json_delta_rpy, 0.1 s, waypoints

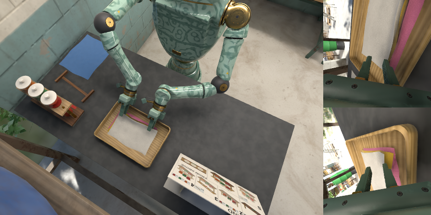R 602 -100 53, 72 -1 -69, -69 0 -72, 28. L 601 81 56, 74 0 -68, -68 0 -74, 28. Base. Camera 820 296 1035, -33 -21 -92, -49 87 -2

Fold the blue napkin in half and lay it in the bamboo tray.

{"right": {"position": {"x": 0.4, "y": 0.0, "z": -0.1}, "rotation": {"roll": 0.2, "pitch": -0.5, "yaw": 0.0}}, "left": {"position": {"x": -6.6, "y": -1.1, "z": 7.6}, "rotation": {"roll": 0.3, "pitch": -0.3, "yaw": 0.0}}, "base": {"forward": -0.3, "left": -0.2, "turn_left": 0.0}}
